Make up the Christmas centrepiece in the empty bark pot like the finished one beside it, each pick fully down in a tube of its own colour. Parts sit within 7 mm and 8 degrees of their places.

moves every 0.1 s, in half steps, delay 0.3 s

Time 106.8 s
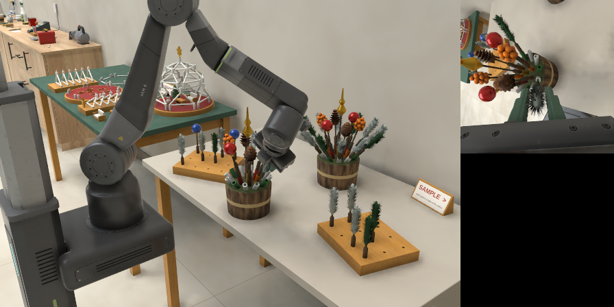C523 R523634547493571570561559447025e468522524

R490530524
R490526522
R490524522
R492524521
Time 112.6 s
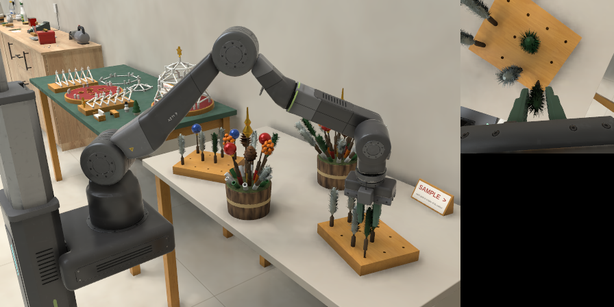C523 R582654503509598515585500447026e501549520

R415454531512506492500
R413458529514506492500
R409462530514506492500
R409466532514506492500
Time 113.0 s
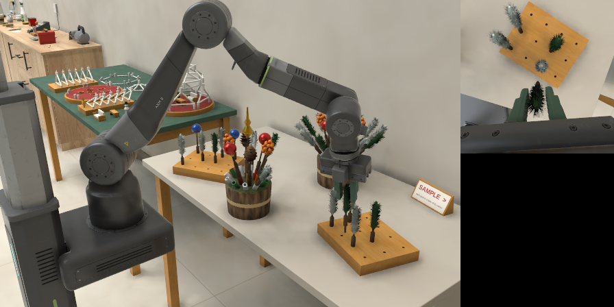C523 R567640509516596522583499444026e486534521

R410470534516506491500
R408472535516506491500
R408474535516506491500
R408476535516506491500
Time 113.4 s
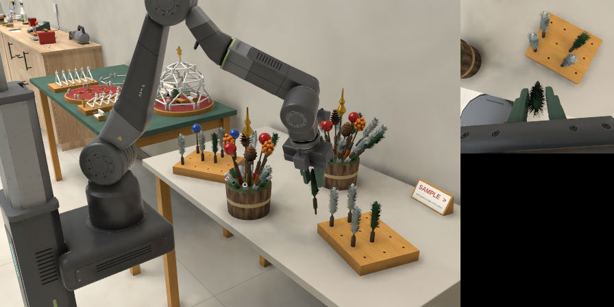C523 R545632517525591533580500439026e462519523

R409480537516506491500
R407482539516506489500
R408486541516506489500
R410488542516506491500
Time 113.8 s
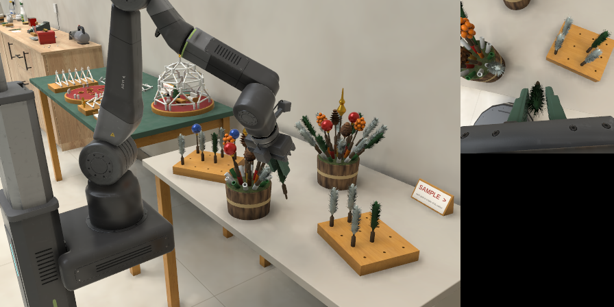C523 R527627523532585541577502436026e447513524

R411490546514504492500
R412494550514504492500
R416502555514506492500
R423510558512504492500
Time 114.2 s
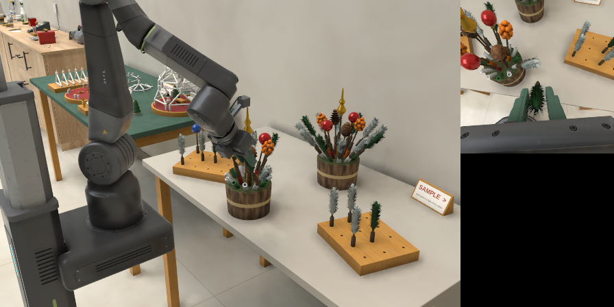C523 R504624534542576550573504432026e421509529

R441524561511504495500
R459538562511504495500
R485540548507502496500
R502534529504500499500
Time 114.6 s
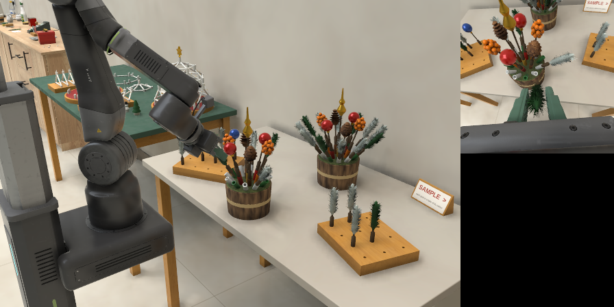C523 R489625545549569554571505430026e408510532

R506520513504500499500
R503506503502500499500
hold
hold
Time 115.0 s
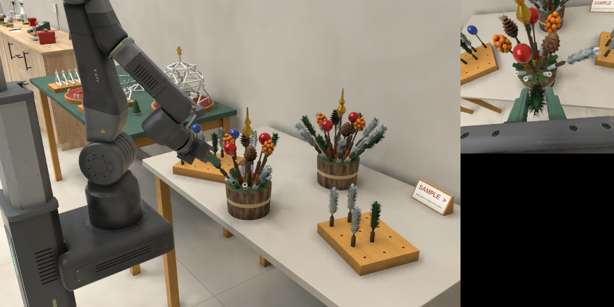C523 R486633553551565556570507429026e416509530

hold
hold
R501500502
R503502503
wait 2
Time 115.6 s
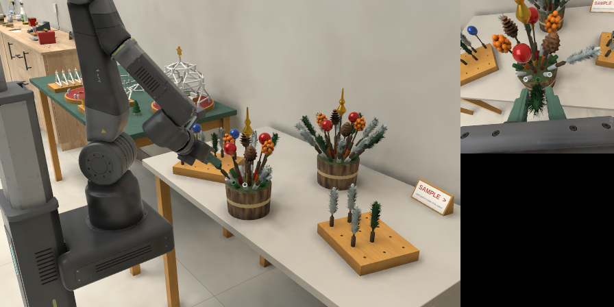C523 R486633554551564557570507429026e418509530

hold
R506512507
R513526515
R516530518
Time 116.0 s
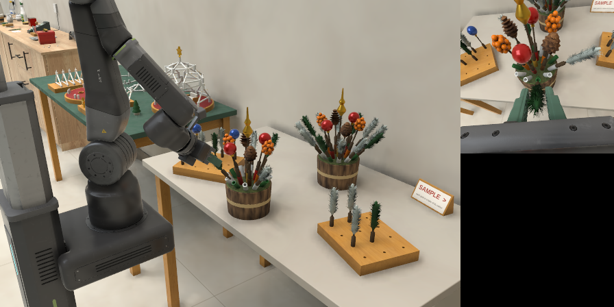C523 R486634554551564557570507429026e419509530

R513526517
R513526517
R513524517
R509516510
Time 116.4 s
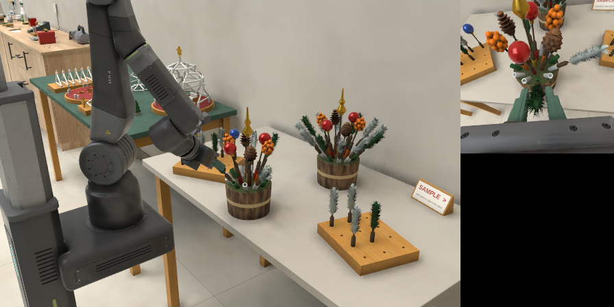C523 R489640557551565557570507429026e434511528

hold
hold
hold
R501500502500500500522
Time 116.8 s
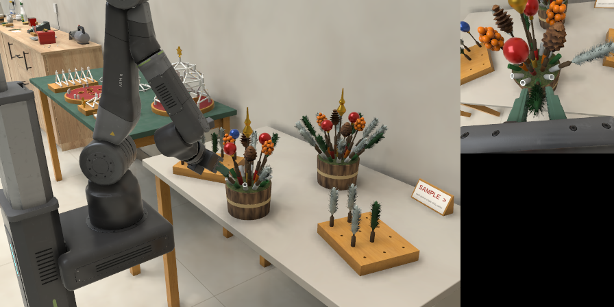C523 R491643559551564557570507429026e443512527

hold
hold
hold
hold
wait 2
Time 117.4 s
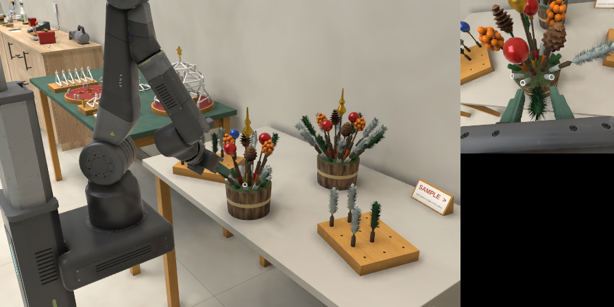C523 R491643560551564557570507429048e443512527

hold
R488480487
R478458473498500501500
R478440459497500503500
R493434446493500506491
R528444440488500510500
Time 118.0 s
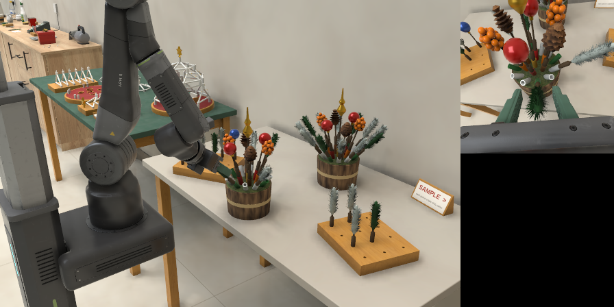C523 R491641558551564557570507429048e439511527

R563462442486500510500
R585478448486500510500
R591490455487502512500
R593498463485502513500
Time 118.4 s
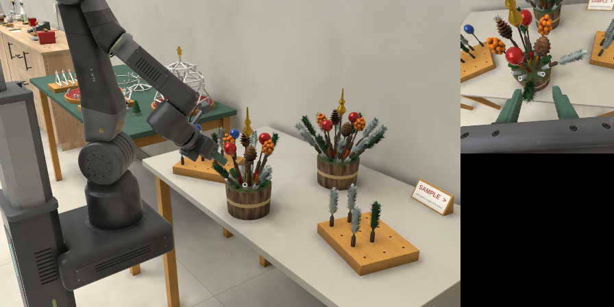C523 R490628547548569554570507429048e412510531

R594504465484500511500
R594508467484500511500
R593510469483502513500
R594512471483502513500
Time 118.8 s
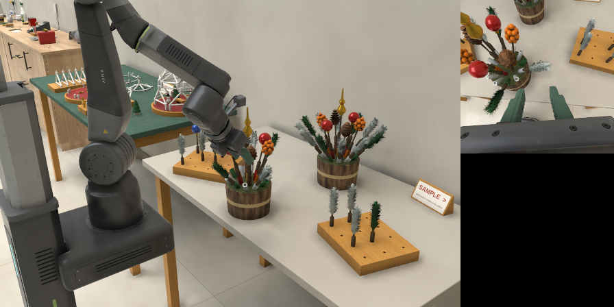C523 R509625537541579546569506428039e425510529

R594514471485500513500
R592518472485500513500
R592520473482500511500
R590520474484500511500
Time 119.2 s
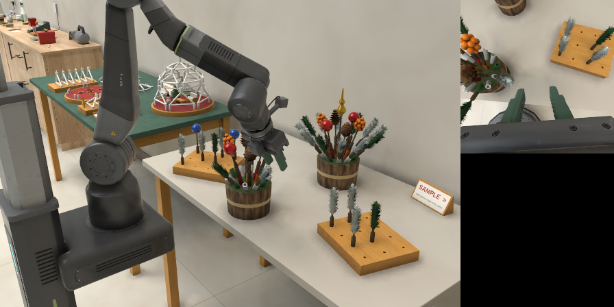C523 R530628530533587536569504427039e445513528

R590522474486500510500
R590526474486502510500
R587530477486502510500
R581534479488500510500
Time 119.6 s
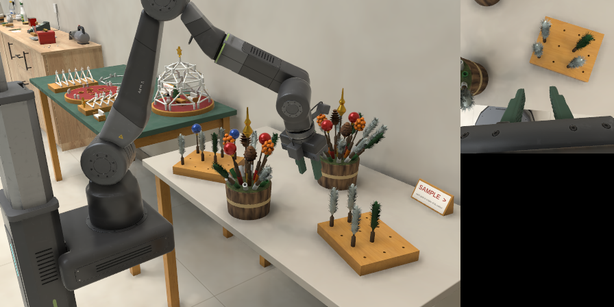C523 R551632523523594525569502427039e466521528

R572538481490500507500
R547538489493500504500
R521532494496500501500
R505516496
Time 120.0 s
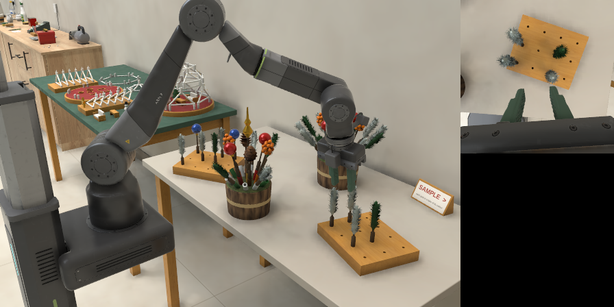C523 R572639518515598516568501427039e485533528

R500504500
hold
hold
hold
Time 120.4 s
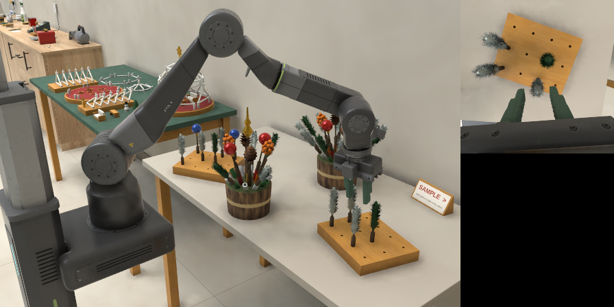C523 R579646516513598512568500427039e494540528

hold
R496496499
R494496500
hold
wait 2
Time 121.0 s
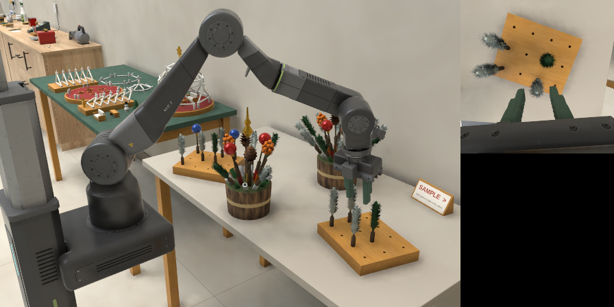C523 R579646516513598512568500427039e494540528

R498530499
R496562499
R498566499
R498550501500500500486
R496532501
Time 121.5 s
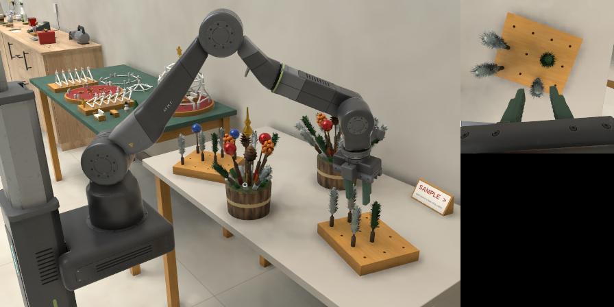C523 R578649516513598512568500427039e494541527

R496514501
R498502501
hold
hold
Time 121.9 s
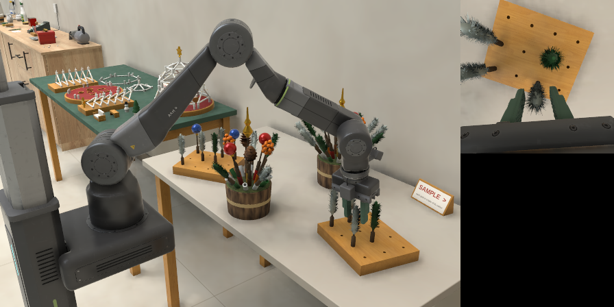C523 R578661516512599512568500427039e499546527

hold
hold
hold
R496472501500500500497
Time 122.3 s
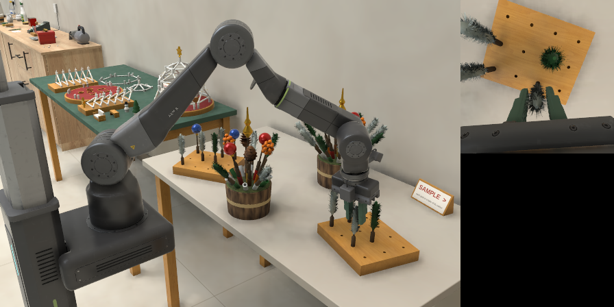C523 R578662516512598512568500427027e500547527

R492444500
R466432506506500498500
R439434513512500497500
R421438516515500496500
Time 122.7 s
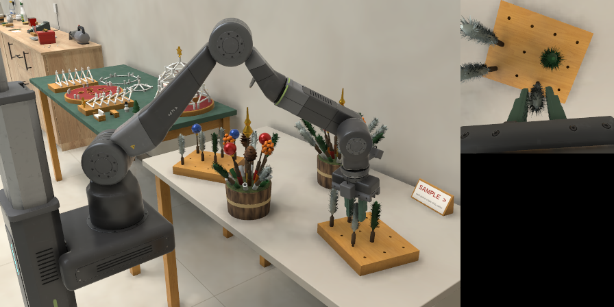C523 R578658516512598512568500427026e499546527

R413444517518500497500
R411450517522500498500
R410454520524500497500
R407456518524500495500
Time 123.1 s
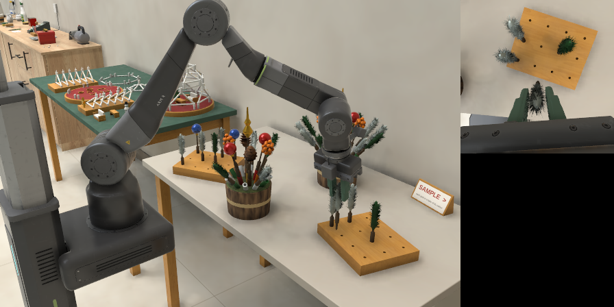C523 R565644518515597521568505427025e485533526

R404458519526500495500
R404460521526498497500
R405464525526498497500
R404470530526500497500
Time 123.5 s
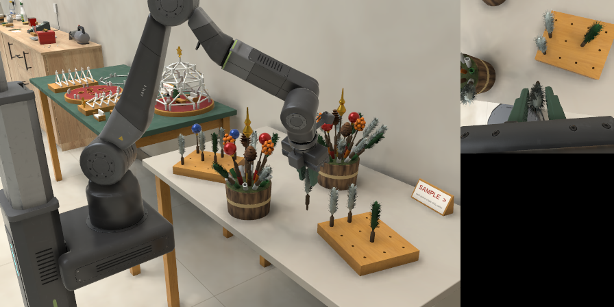C523 R545634522518591538568516429025e468522524

R404476534526500497500
R404484542526498497500
R410494549524498495500
R427514556520500496500
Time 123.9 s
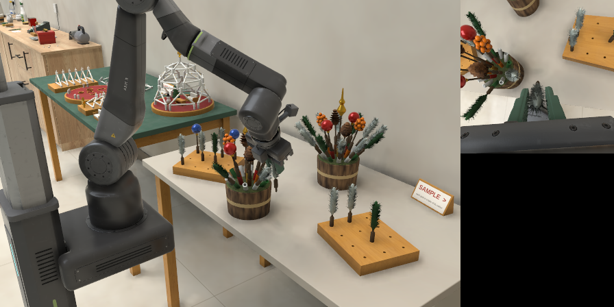C523 R524627528521581555569527433025e451515523

R446532559516500497500
R471538550512498499500
R490534532508500500500
R498520515
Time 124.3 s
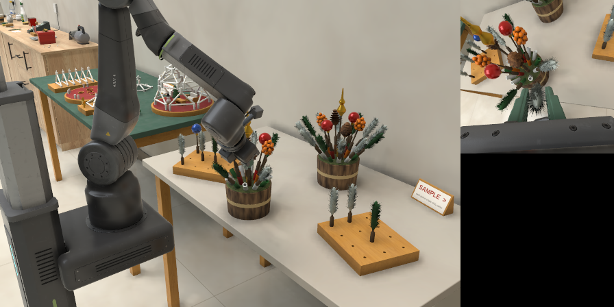C523 R506628539524570567570535438025e440512524

hold
hold
hold
hold
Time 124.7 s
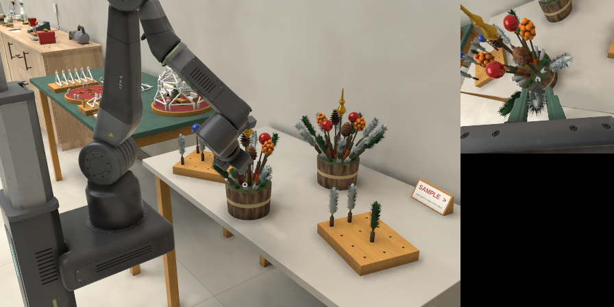C523 R504634545524566571571538440025e446513523

hold
R501500502
R502500501
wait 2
R498500501
hold
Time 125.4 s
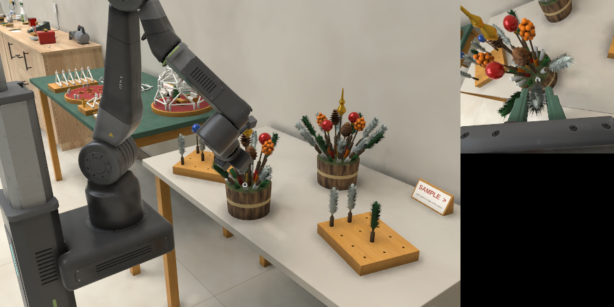C523 R504634545524567571571538440025e446513523

R500506506
R501520516500498500500
R501528525
R503526524
R502524522
R502526522
